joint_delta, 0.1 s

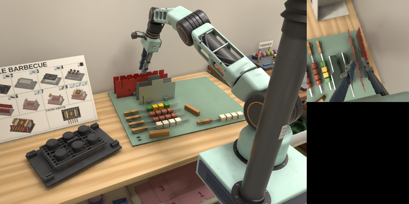R joints -8 65 -27 41 37 66 81, 781 36 1003, 23 15 -96, 97 -9 22, 25. Torso joints 420. Base. Camera -366 534 1575, 76 -37 -53, -43 -90 1

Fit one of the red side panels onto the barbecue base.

R499502501504500494497500 B500500500
